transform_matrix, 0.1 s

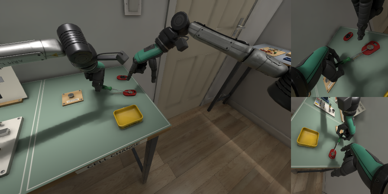R 586 -116 927, 2 4 -100, 18 98 4, 57, tips 16 2 126, 15 104 124, 6 44 74, -10 40 66, -21 39 60. L 595 52 896, 0 9 -100, -99 12 1, 2, tips 18 -33 107, 19 -57 108, 7 -44 68, -10 -41 61, -20 -38 55. Base. Head -14 27. Camera 203 -22 1186, 71 -21 -67, -23 -97 6
right matrix: -0.983 0.183 0.017 0.586 0.183 0.982 0.039 -0.116 -0.009 0.041 -0.999 0.927; gripper: 0.057; thumb: 0.016 0.002 0.126; index: 0.015 0.104 0.124; middle: 0.006 0.044 0.074; ring: -0.010 0.040 0.066; little: -0.021 0.039 0.060
left matrix: -0.122 -0.992 0.001 0.595 -0.988 0.122 0.094 0.052 -0.094 0.010 -0.996 0.896; gripper: 0.002; thumb: 0.018 -0.033 0.107; index: 0.019 -0.057 0.108; middle: 0.007 -0.044 0.068; ring: -0.010 -0.041 0.061; little: -0.020 -0.038 0.055
base: 0.000 0.000 0.000
head: -0.240 0.479

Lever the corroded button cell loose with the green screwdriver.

right gripper: 0.072; thumb: 0.015 -0.012 0.123; index: 0.015 0.106 0.124
left gripper: 0.000; thumb: 0.019 -0.042 0.102; index: 0.020 -0.048 0.103; middle: 0.007 -0.044 0.069; ring: -0.010 -0.042 0.061
